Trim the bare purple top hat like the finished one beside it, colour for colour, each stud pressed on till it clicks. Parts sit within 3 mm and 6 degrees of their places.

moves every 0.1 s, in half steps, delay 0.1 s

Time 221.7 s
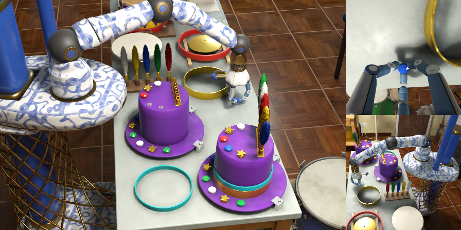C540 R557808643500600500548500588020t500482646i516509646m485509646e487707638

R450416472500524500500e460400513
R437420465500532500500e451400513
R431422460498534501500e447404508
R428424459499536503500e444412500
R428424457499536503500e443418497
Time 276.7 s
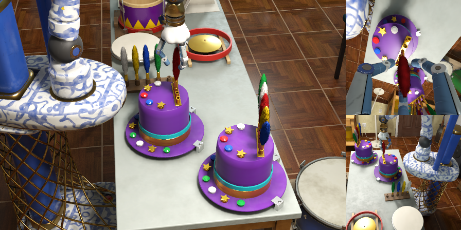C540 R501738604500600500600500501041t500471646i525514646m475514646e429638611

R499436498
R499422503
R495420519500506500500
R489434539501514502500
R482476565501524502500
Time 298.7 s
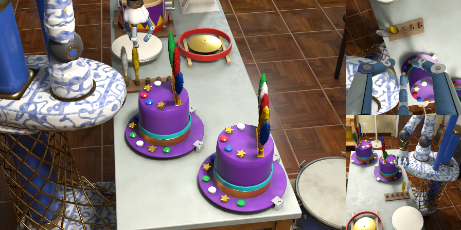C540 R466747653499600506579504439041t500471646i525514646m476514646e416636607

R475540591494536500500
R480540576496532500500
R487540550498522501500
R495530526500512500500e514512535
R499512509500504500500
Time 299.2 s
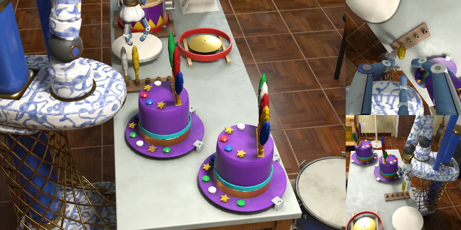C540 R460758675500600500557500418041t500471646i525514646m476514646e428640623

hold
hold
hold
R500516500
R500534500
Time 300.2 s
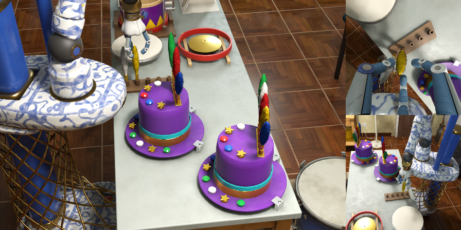C540 R460774675500600500557500418041t500471646i525514646m476514646e435645633

R500536500
R500518500
R500506500
hold
Rt500502500i498499500m502499500
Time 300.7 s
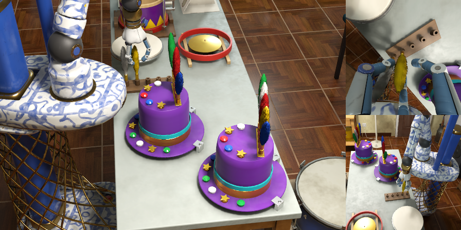C540 R460781675500600500556500417041t500471646i525514646m476514646e438649638

Rt500508500i493496500m507496500
Rt500512500i490494500m510494500
Rt500507500i495497500m505497500
Rt500504499i494497498m506497498
Rt500508496i489494494m511494494
Rt500512494i484490491m517490491
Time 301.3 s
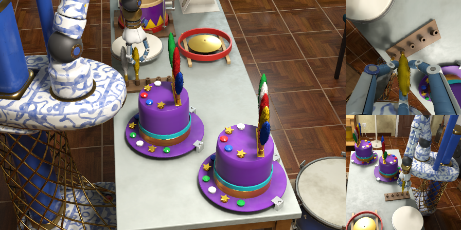C540 R460781675500600500556500417025t500480647i518510647m482510647e438649638

Ri485491492m515491492
hold
hold
R499478498
R499456498
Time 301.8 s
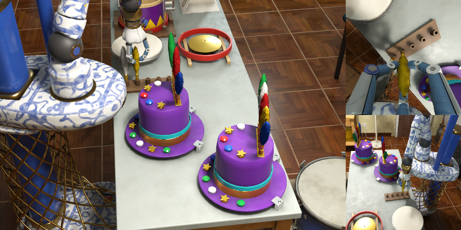C540 R460781675500600500556500417021t500481646i517509646m484509646e438649638

R500436496
R502426489500504500500
R507420463503510501500
R509422436503518501500
R514434415503524501500
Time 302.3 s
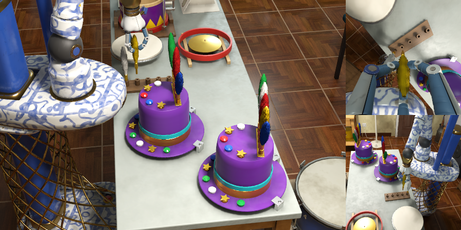C540 R460767673500600501555501416021t500481646i517509646m484509646e430641625

R519444405503528501500
R525450398503528503500
R529452398503528503500
R534454401503530503500
R537454402503530503500
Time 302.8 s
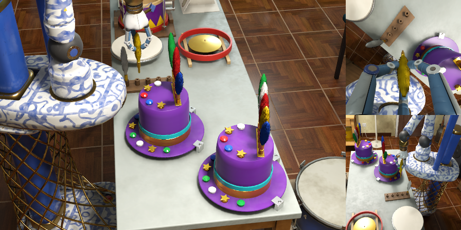C540 R466749647499600506532506405021t500481646i517509646m484509646e415636605

R541454400503530503500
R543454402503530501500
R546454403501530504500
R548456402501528504500
R550458403501528504500
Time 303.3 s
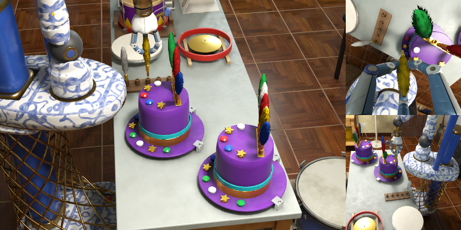C540 R476736621499599511505511401021t500481646i517509646m484509646e407636598

R551458405501530504500
R554458406502532506500
R561462408504532505500
R571476423504530505500
R576492442502528506500t500511495i485493493m513491493
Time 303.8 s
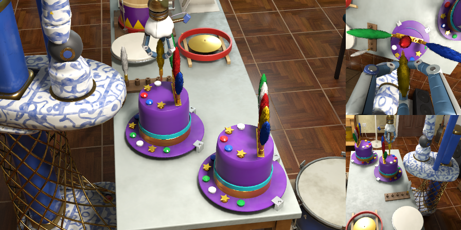C540 R488726599498599515480514403021t500481646i517509646m484509646e415636599

R557514469500520504500
R531530490500510500500
R509522501
hold
R500502500
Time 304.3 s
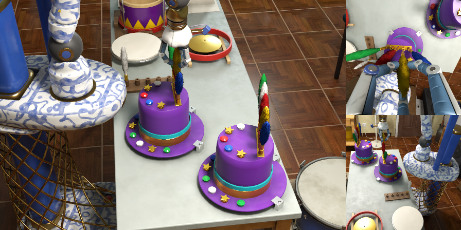C540 R501728589498598518463516408021t500481646i516509646m484509646e430638602

hold
hold
R500508500
R499518498
R498522501
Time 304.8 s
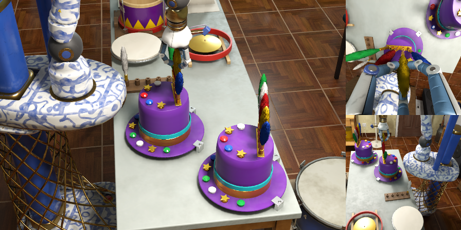C540 R501729589498598518463516408021t500481646i516509646m484509646e430638602

R499520503
R499522503
R499526503
R500528504
R500526504
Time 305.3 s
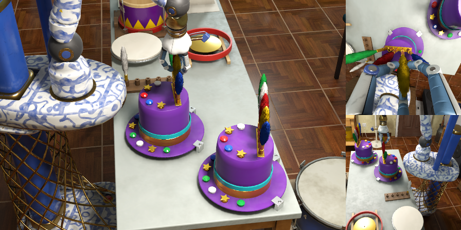C540 R501735590498598518463516408021t500481646i516509646m484509646e433639602

R499516503
hold
hold
hold
R501502502i486492493
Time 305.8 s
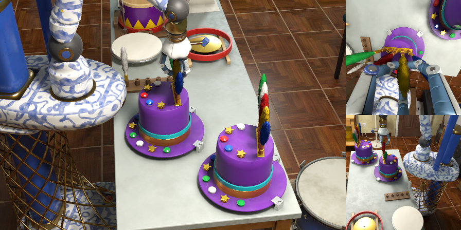C540 R501739591499598518463516408021t500481646i516509646m484509646e434639603

R501504502t500509496i490494495m511493495
R500502500t500503499i496498499m504498499
Rt500499500i500501500m499500500
Rt500499500i501501500m499501500
Rt500498500i501501500m498501500
Rt500498500i502501500m498501500
Rt500494500i505503500m495503500
Rt500493500i506503500m494504500
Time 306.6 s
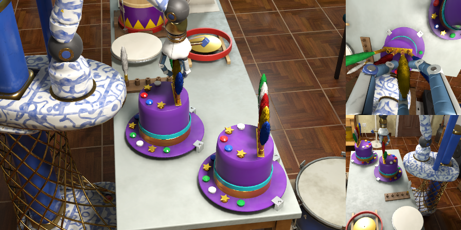C540 R501739591499598518463516408027t500479646i518511646m481510646e434639603

Ri506503500
hold
hold
R500498500
R500494500
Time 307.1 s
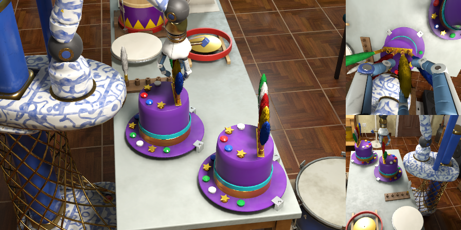C540 R501739591499598518463516408041t500472646i525514646m476514646e434639603

R500478496
R501458491
R500436489
R497420488
R489418500498496501500
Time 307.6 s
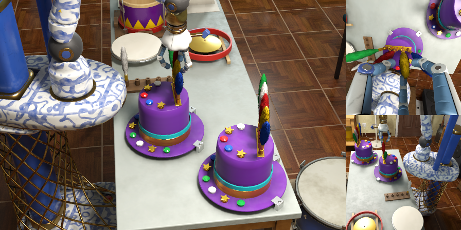C540 R501729589499598518463516408041t500472646i525514646m475514646e431638602

R474428516498492501500
R455466545499488498500
R439504569499484496500
R433526582497480497500
R436532583497478499500e440502478
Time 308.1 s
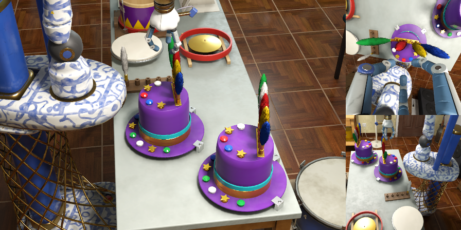C540 R491719599499599515473515405041t500472646i525514646m475514646e415636599

R442536583497478499500
R445540584497478499500
R450544586497476497500
R456550586497476497500
R461554586497474497500
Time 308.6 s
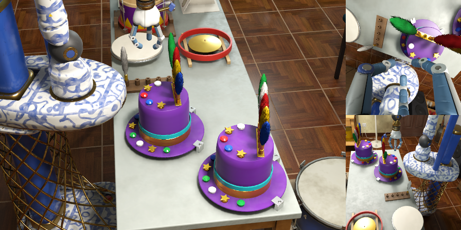C540 R476730622499599511494511401041t500472646i525514646m475514646e404637596

R463554587497472497500
R461552588497470497500
R460550589497470499500
R458546590497468499500
R454540591497468499500
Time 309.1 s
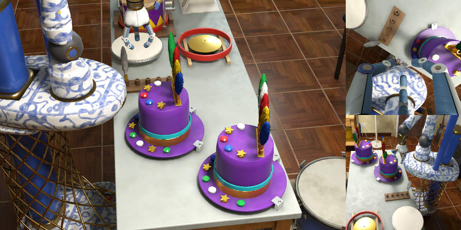C540 R466744645499600506521506402041t500472646i525514646m475514646e410636601

R449536591497466497500
R449534591497466499500
R451534588497466499500
R456536579497470499500
R468536555498478501500
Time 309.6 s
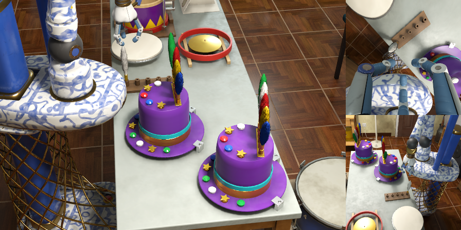C540 R454753666500600501547501412041t500472646i525514646m475514646e419637613

R483532533501488502500
R492518514
R498506505500498500500
hold
hold
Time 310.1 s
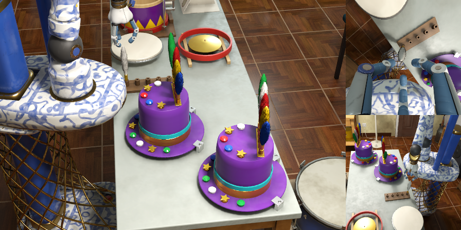C540 R449759674500600500557500418041t500472646i525514646m475514646e424639621

R501516497
R501534497
R502550499
R503558501
R500564500
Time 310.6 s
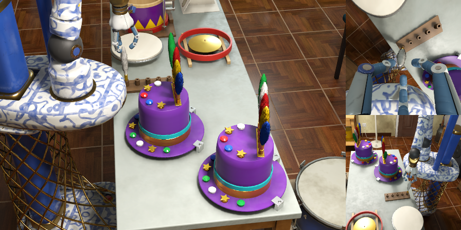C540 R449765674500600500557500418041t500472646i525514646m475514646e428641626

R499562498
R499550498
R500536500
R500520500
hold
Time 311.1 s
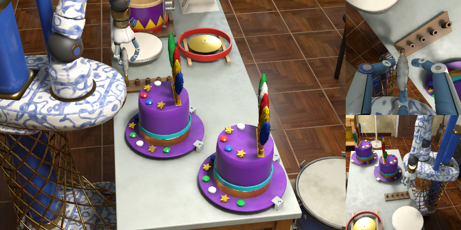C540 R449780674500600500557500418041t500472646i525514646m475514646e434647636

hold
Rt500502500i498499500m502499500
Rt500507500i494496500m507496500
Rt500511500i491495500m510494500
Rt500510500i490494500m509495500
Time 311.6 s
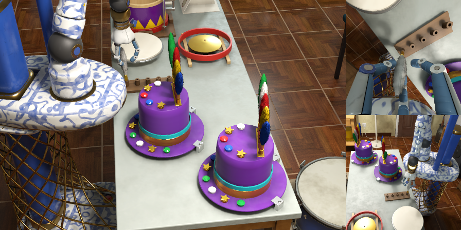C540 R449781674500600500557500418034t500476646i522513646m479512646e435647637

Rt500502499i496498498m504498498
Rt500505497i493496496m508494495
Rt500510495i489494493m514490491
Rt500511495m513490492
Rt500507497i496498498m508493496
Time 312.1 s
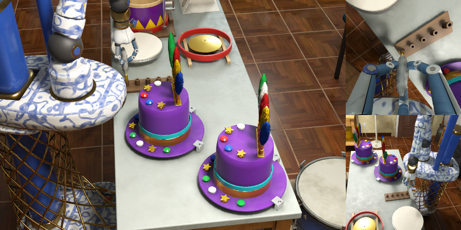C540 R449781674500600500557500418022t500480646i515508644m484511646e435647637

hold
Rm507492496
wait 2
R500480500
R500460500
R501442497500502500500
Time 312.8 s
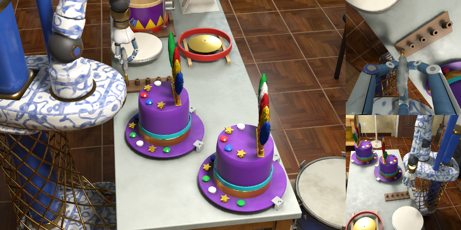C540 R449780674500600500557500418022t500480646i515509644m483511646e434646636

R504430494500504500500
R514418480498510501500t500508496m508491495
R523414461496518500500t500509496i494496497m509489494
R536420445496528500500t500510495i493495496m511488493
R544428436493534498500t500511495i492495496m512488492
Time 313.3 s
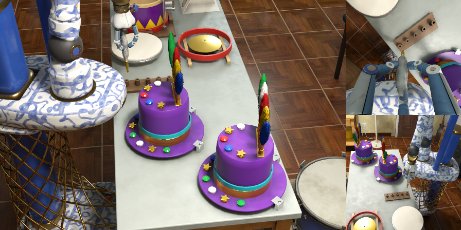C540 R451762671500600500552500415022t500480646i515509644m483511646e425639620

R548432430491536499500
R549434427491536499500i493496497
R551436427492536497500
R551438428492536497500
R553438428492536497500
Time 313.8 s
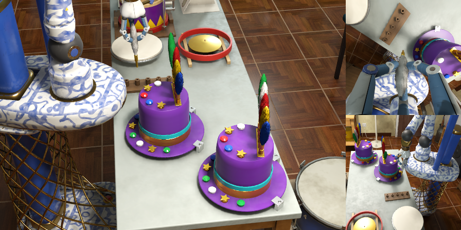C540 R463743653500600495524495403022t500480646i514508644m483510645e415636606

R557442426492536495500
R561446425492536495500
R565452425492534495500
R570458427492534495500i494495497m511488493
R576468430492534495500
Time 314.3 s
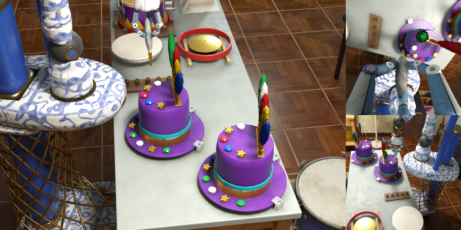C540 R479727632501599489488489401022t500480646i514508644m483510645e411636602

R581488438493532494500
R579510450493526494500
R556526467496516495500
R528532483
R508524493499502498500t500512494i495496497m511487492
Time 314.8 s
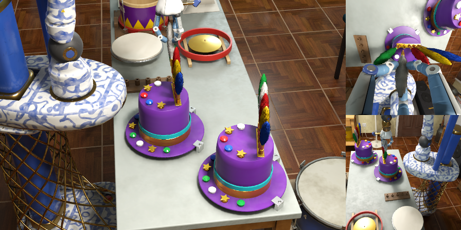C540 R497724618501599484465485408022t500479646i514508644m483510645e422637606

Rt500511495i497498499m509489494
Rt500509496i500499500m506490495
hold
R500500500
R500508496
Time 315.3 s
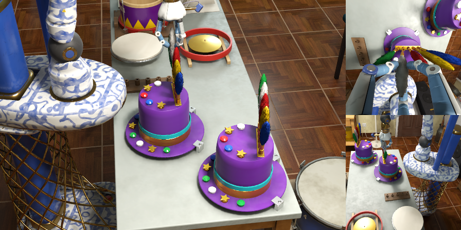C540 R498728616502599483463485408023t500479645i515508645m482510645e424637607

R502518493
R502520493
R500520496
R500522496
R500526496
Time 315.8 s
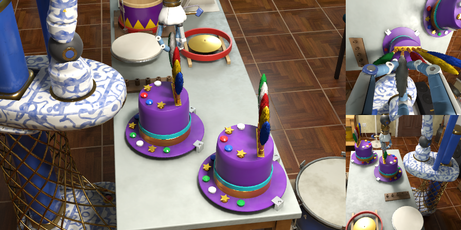C540 R499732615502599483463485408023t500479645i515508645m482509645e425637607

R500528494
R500526494
R501516497
hold
hold
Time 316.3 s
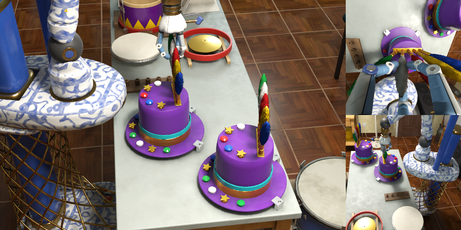C540 R499738614502599483463485408023t500480645i515508645m482509645e428638608

Rt500511495i498498499m509489494
Rt500508496m507492496
Rt500503499i500499500m502497499
Rt500499500i501500500m499500500
Rt500499500i501501500m499500500
Rt500498500i502501500m498501500
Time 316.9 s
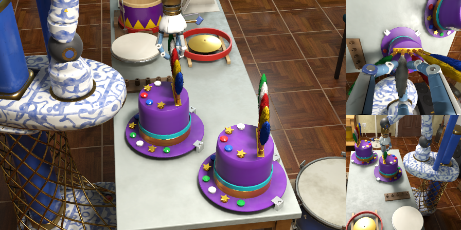C540 R499738614502599483463485408025t500478646i516508645m481510646e428638608

Rt500498500i503502500m498501500
Rt500495500i506504500m496502500
Rt500495500i507504501m496503500
Rt500496501i506504502m496503501
Rt500498501
hold
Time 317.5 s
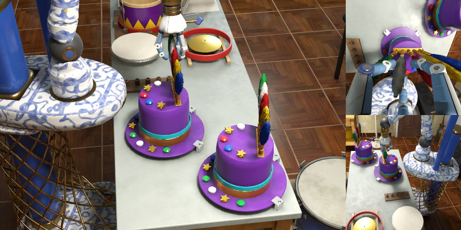C540 R499739614502599483463485408038t500472646i523513646m477513646e428638608

R500498500i501501500
R500494500
R499478503
R498460507
R500440511
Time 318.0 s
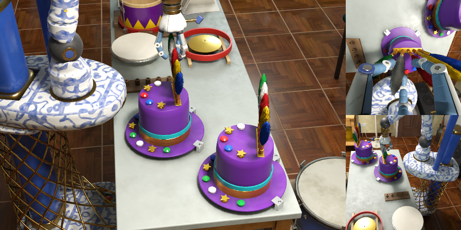C540 R499737614502599483463485408041t500471647i525514646m475514646e427638608

R496426512
R487416511
R471418509503500501500t500497500i503501500m497502500
R442438501507500502500t500491500i507504500m493504500
R417464492510500503500t500486500i512507500m488507500e420498454
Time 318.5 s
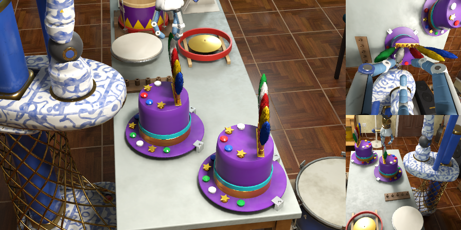C540 R497719617503599484463486408041t500471647i525514646m475514646e419636604

R405480488511500502500t500484500i514509500m485508500
R409486488512500504500
R429490489510500503500i507504500
R452494493505500502500
R477498496503500503500t500499500m499501500
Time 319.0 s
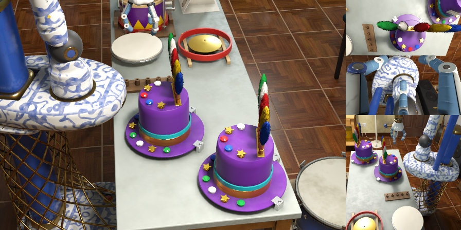C540 R474711615502600494463495407078t500453647i540524646m459523647e397638592

hold
R500502500
hold
hold
hold
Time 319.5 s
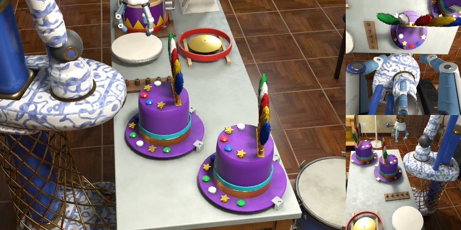C540 R471711615501600495463496407080t500452647i541524647m458524647e394639591

hold
hold
hold
hold
hold
